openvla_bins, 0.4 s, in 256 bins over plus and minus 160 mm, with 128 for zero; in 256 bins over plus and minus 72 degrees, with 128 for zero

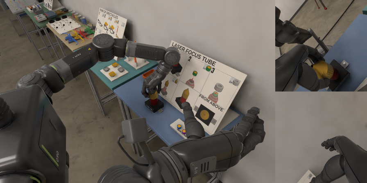R 150 36 357, 38 -52 76, 92 9 -39, 96, tips 15 -12 123, 21 106 124, 4 106 125, -13 107 122, -28 104 102. L 77 7 973, 15 74 66, 95 -29 12, 40, tips 14 -18 124, 24 -73 125, 6 -73 125, -10 -43 56, -22 -42 51. Base. Camera 756, -14 -74 -66

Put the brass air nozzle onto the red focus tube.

128 128 128 128 128 128 255 128 128 128 128 128 128 128 128 128 128 128 128 128 128 128 129 128 128 118 75 80 130 128 132 128 128 123 128 128 123 128 128 128 129 128 128 129 128 128 128
